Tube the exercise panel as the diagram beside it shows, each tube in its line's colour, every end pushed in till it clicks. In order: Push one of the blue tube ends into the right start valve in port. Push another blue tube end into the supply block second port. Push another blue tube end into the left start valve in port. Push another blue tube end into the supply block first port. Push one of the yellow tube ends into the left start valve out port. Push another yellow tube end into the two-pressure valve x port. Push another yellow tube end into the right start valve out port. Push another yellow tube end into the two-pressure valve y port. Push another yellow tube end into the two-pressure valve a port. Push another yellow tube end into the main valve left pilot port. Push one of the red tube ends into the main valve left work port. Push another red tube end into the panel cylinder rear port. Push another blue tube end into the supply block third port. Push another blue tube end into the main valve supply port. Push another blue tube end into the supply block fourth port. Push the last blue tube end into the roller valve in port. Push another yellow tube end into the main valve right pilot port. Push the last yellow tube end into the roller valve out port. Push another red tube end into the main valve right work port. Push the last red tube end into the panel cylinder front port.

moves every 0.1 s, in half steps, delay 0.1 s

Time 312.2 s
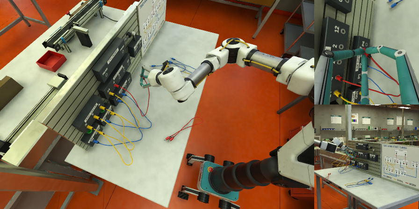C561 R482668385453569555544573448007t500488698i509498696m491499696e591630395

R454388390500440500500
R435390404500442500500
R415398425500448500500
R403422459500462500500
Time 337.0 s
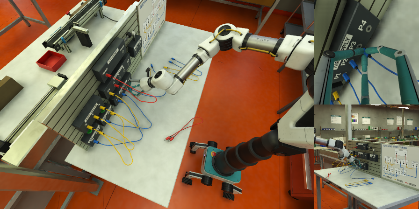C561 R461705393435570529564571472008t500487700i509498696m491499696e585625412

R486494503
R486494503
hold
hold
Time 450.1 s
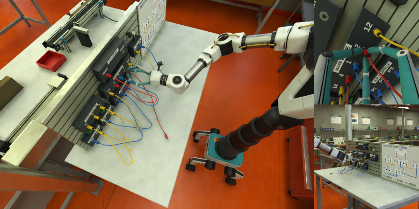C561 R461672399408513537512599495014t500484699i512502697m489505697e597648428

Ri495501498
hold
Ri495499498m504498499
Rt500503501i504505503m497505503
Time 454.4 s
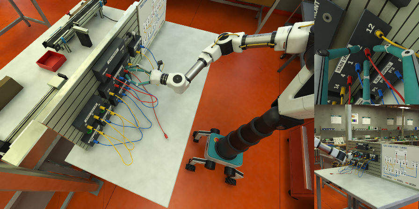C561 R462670399408514537513599495037t500475700i521512700m478512699e598647429

R578482459494502484500
R590498451489504472500
R600512440485504460500e505504503
R612524432482506450500e498506492
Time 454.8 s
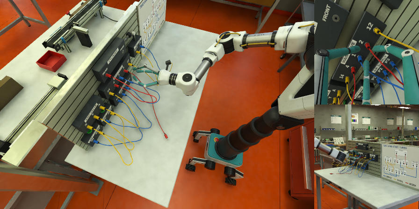C561 R475668393410522537521597491037t500475700i521512700m478512699e601649432

R619532424478508446500
R619542414475514442500
R611548407474520441500
R599556397471530441500
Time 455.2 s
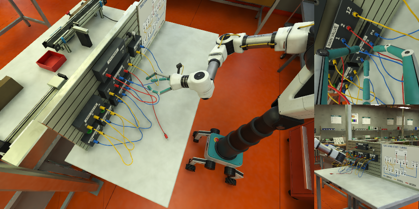C561 R495675381422552535547585478037t500475700i521512700m478512699e600651429

R590564392469538445500
R582568386465546447500e472540369
R575570389463550450500e461500402
R559560403465562459500e448460433
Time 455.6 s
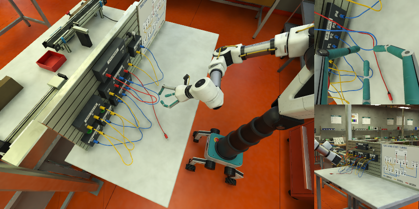C561 R512688364451580535564560453037t500475700i521512700m478512699e595658410

R538546422468574468500e444440450
R514532445475586479500e450444449
R497520460480592487500e461454446
R487514468483594494500e465456454
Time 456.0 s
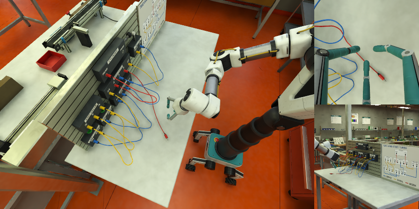C561 R521698349482593531548536420037t500475700i521512700m478512699e586651399

R484510473485594498500e465444469
R483510475486594500500e463432484
R484510476486594500500e464426494
R484510476486596503500e468426501
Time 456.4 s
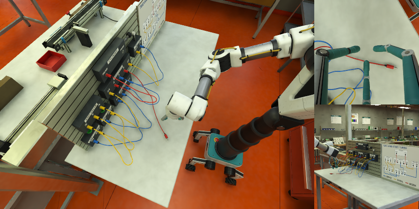C561 R520701344501596528499528404037t500475700i521512700m478512699e580642392

R486508477485596505500e473432509
R486508477487596509500e486460508
R488510478487596509500e498492506
R489512476489594510500
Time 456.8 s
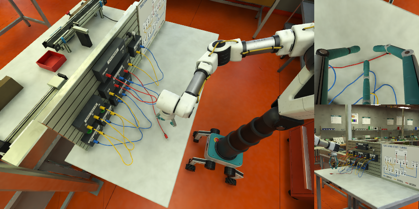C561 R518703340511598517446520418037t500475700i521512700m478512699e575630393

R489512476491594511500
R489510476494594510500
R491508477497596508500
R489506476500596500500
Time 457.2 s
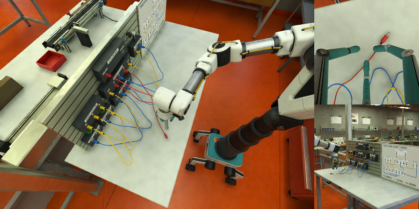C561 R516705335511599505410512458037t500475700i521512700m478512699e577634393

R489504476500596493500
R486502477500594486500e496500457
R487500480497592482500e496496462
R488500481494592480500e497496472
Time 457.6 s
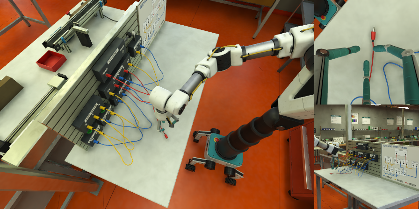C561 R514707331514599497402515513037t500475700i521512700m478512699e577637388

R490500482490590479500
R494500484488582481500
R494500487488570485500
R495498492492554490500
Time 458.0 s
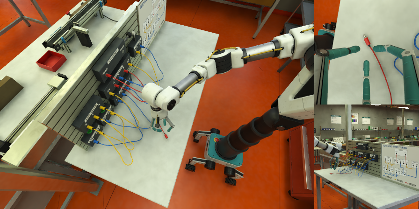C561 R512707327522596483424528559037t500475700i521512700m478512699e577638385

R497498493494538494500
R500498496495522497500
hold
hold
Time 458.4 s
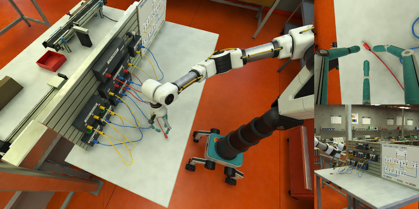C561 R511707326520594473443534575037t500475700i521512700m478512699e579641387

hold
R510514492502508501500t500503500i497499500m502499500
R516532486502518501500t500506500i495497500m504498500
R523554482503528499500m504498500
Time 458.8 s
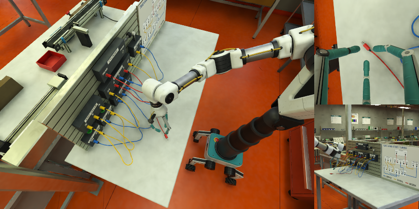C561 R511707325520594472445535576035t500476700i521512700m479512699e579642388

R526562481500532500500t500503500i497498500m504498500
R521562485500526500500t500506498i493496498m507497498
R514554490500516500500t500501500i499500500m502499500
R506540494500508500500
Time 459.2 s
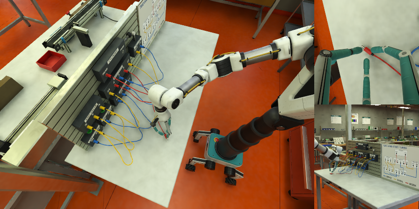C561 R515717323515594469459534584022t500483699i515508699m485509699e584651390

R503528495
R502516497t500499500
hold
hold
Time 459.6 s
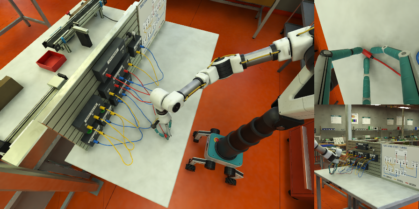C561 R515722322514594469462534586022t500482700i514509699m485508699e586653389

Ri502501501m499502501
hold
Ri502502501
Ri481489492m520490492
hold
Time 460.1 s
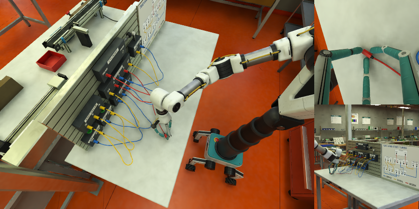C561 R515722322514594469461534586022t500482699i515508699m485508699e586653389

Ri484491493m516491493
Ri489500497m511498496
Ri490502498m510500497
hold
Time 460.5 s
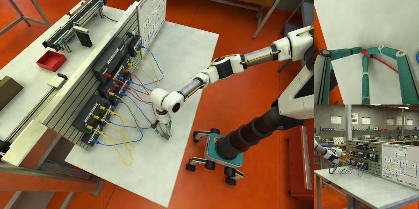C561 R515723322514594469462534586013t500481700i509501696m491502696e586653389

hold
Rt500500501m509499497
Rt500499500i491501497
hold
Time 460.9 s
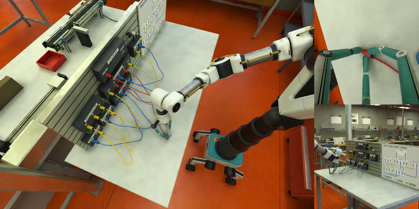C561 R515723322514594469462534586013t500481700i509502697m491503696e586653389

hold
hold
R510498504502490501500
R516498508502480501500
R528496515500464500500e493488515
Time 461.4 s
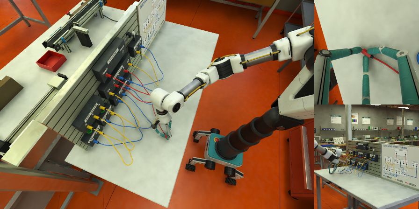C561 R516723322514594469459534585013t500480700i510503696m491503696e586653389

R537494521500452500500
R543492530500440500500
R547494537500434500500
R548494544501430498500
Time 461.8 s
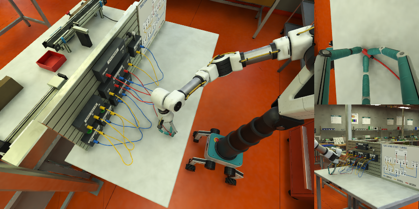C561 R522722327522594475437534570013t500480700i509504696m491503696e585652392

R547496546501430498500
R542496550501428498500
R538498555501428498500
R533498556500428500500
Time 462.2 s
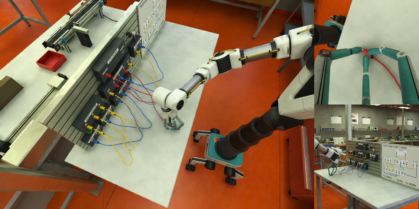C561 R530722336531594486414534538013t500480700i509504696m491503696e585650396

R531498560500430500500e491478532
R526498559501430498500e487462539
R524498560501430498500e485458538
R516498560503430492500e483456520
